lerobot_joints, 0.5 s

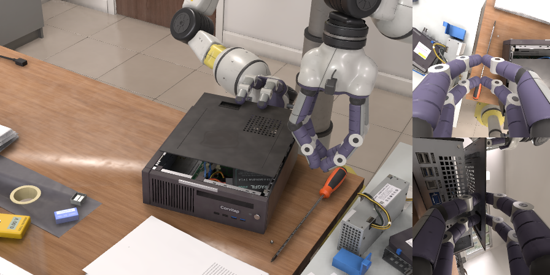R joints 34 3 -81 82 -86 -65 108, 735 182 111, 88 25 42, -40 -13 91, 0, tips 29 -11 233, 29 11 235, -29 12 235, -29 -15 232. L joints 77 38 -60 72 -115 100 -47, 908 476 184, 17 5 -98, 29 -96 0, 0, tips 29 12 234, 29 -10 234, -29 -13 234, -29 10 234. Torso joints 590. Camera 1924 924 930, -67 -50 -55, -61 79 2
{"right_j1.pos": 33.6, "right_j2.pos": 3.4, "right_j3.pos": -80.6, "right_j4.pos": 82.4, "right_j5.pos": -85.7, "right_j6.pos": -65.2, "right_j7.pos": 108.1, "right_grip.pos": 0, "right_thumb_x.pos": 29.4, "right_thumb_y.pos": -11.0, "right_thumb_z.pos": 233.4, "right_index_x.pos": 29.5, "right_index_y.pos": 10.7, "right_index_z.pos": 234.7, "right_middle_x.pos": -29.5, "right_middle_y.pos": 11.6, "right_middle_z.pos": 234.8, "right_ring_x.pos": -29.5, "right_ring_y.pos": -15.2, "right_ring_z.pos": 232.3, "left_j1.pos": 77.4, "left_j2.pos": 37.7, "left_j3.pos": -59.6, "left_j4.pos": 71.5, "left_j5.pos": -114.9, "left_j6.pos": 100.4, "left_j7.pos": -46.6, "left_grip.pos": 0, "left_thumb_x.pos": 29.2, "left_thumb_y.pos": 12.2, "left_thumb_z.pos": 234.1, "left_index_x.pos": 29.5, "left_index_y.pos": -10.4, "left_index_z.pos": 234.4, "left_middle_x.pos": -29.5, "left_middle_y.pos": -12.8, "left_middle_z.pos": 234.1, "left_ring_x.pos": -29.5, "left_ring_y.pos": 9.8, "left_ring_z.pos": 234.2, "t1.pos": 589.8}

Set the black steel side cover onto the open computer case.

{"right_j1.pos": 33.1, "right_j2.pos": 3.8, "right_j3.pos": -80.6, "right_j4.pos": 83.1, "right_j5.pos": -85.8, "right_j6.pos": -65.4, "right_j7.pos": 108.3, "right_grip.pos": 0, "right_thumb_x.pos": 29.4, "right_thumb_y.pos": 15.0, "right_thumb_z.pos": 220.4, "right_index_x.pos": 29.5, "right_index_y.pos": -33.2, "right_index_z.pos": 207.7, "right_middle_x.pos": -29.5, "right_middle_y.pos": -32.3, "right_middle_z.pos": 206.8, "right_ring_x.pos": -29.5, "right_ring_y.pos": 19.9, "right_ring_z.pos": 216.2, "left_j1.pos": 77.3, "left_j2.pos": 37.7, "left_j3.pos": -59.5, "left_j4.pos": 71.6, "left_j5.pos": -114.9, "left_j6.pos": 100.4, "left_j7.pos": -46.6, "left_grip.pos": 0, "left_thumb_x.pos": 29.2, "left_thumb_y.pos": 10.4, "left_thumb_z.pos": 233.1, "left_index_x.pos": 29.5, "left_index_y.pos": -7.8, "left_index_z.pos": 233.4, "left_middle_x.pos": -29.5, "left_middle_y.pos": -9.2, "left_middle_z.pos": 232.5, "left_ring_x.pos": -29.5, "left_ring_y.pos": 7.0, "left_ring_z.pos": 233.1, "t1.pos": 589.9}
